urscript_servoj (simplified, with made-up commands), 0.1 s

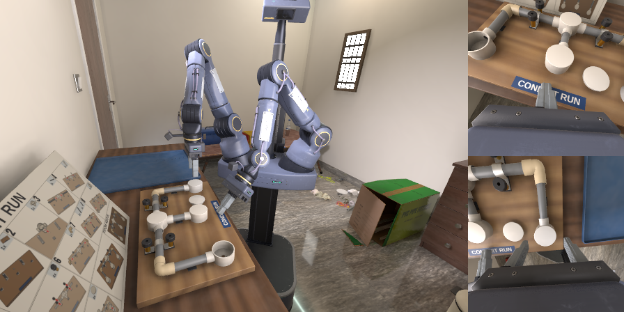R joints 25 7 18 129 -32 46 -109, 312 -278 112, 0 -1 -100, -83 -56 1, 73. L joints -64 64 -34 115 -29 -27 37, 442 -123 35, 51 -47 -72, -67 -74 1, 0. Torso joints 533. Base. Camera 1032 40 478, -91 -19 -36, -22 97 4
right: servoj([0.4394, 0.1220, 0.3077, 2.2581, -0.5619, 0.8011, -1.8985])
right: rq_move(87)
left: servoj([-1.1180, 1.1148, -0.5979, 2.0061, -0.4984, -0.4699, 0.6437])
left: rq_move(255)
set_torso([0.533])
set_base([0.000, 0.000, 0.0000])

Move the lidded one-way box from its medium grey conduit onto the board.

right: servoj([0.4370, 0.1833, 0.2859, 2.2833, -0.6284, 0.7315, -1.8381])
left: servoj([-1.0968, 1.1393, -0.5793, 1.9981, -0.5176, -0.4284, 0.6526])
set_torso([0.531])
set_base([0.000, 0.000, -0.0002])
